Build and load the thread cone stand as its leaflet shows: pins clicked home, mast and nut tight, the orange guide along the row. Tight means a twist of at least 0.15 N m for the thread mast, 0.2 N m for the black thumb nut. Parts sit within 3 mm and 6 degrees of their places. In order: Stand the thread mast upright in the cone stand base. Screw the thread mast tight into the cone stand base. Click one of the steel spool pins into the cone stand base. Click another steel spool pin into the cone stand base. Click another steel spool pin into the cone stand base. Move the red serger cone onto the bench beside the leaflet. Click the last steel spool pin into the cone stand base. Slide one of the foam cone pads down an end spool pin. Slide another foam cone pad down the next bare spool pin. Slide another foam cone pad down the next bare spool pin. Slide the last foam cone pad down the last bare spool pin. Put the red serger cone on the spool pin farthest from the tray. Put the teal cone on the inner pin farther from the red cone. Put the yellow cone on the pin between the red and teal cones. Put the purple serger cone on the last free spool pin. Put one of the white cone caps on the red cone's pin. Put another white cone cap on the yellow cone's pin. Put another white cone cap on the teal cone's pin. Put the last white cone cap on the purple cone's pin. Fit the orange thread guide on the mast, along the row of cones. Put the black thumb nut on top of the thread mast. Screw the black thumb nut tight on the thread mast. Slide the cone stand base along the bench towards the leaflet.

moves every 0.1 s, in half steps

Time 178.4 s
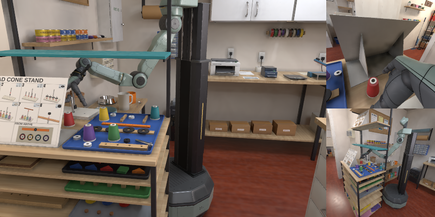C518 R379593557528587458417500444082t520488648i520625648m508552590r487549580e458574638

R523496486494496502500t500507501i500493502
R544494472490492505500t500510501i500490501
R565492463486488505500t500510500i500490500
R581492457485488507500t500510500i500490500
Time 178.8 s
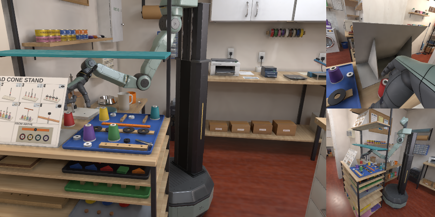C518 R390591550528584453421492439063t520500649i520612650m508552590r487549580e464578638

R587492457487488509500t500510500i500491500
R591492459491488511500t500509499i500490498
R593496460495488510500t500510493i500489491
R593498462497490510500t501511486i501490486
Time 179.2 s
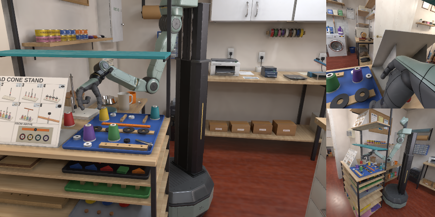C518 R411590541525584451428482433042t520514645i520596644m508552590r487549580e476583639

R593500460499490510500t501509485i502491484
R591502457501490510500t501506488i502492489
R590504453505490510500t501506493i501491495
R588506449507490509500t501508496i501490499
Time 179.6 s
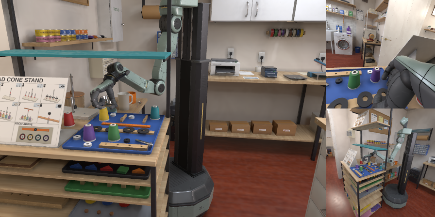C518 R429590532521586454434478428028t522522631i522587631m508552590r487549580e487586639

R584508445507492507500t500510498i501490500
R582512443509492507500t500508499i500495500
R579516439512492505500i500495500
R575518434514492503500t500506500i500497500
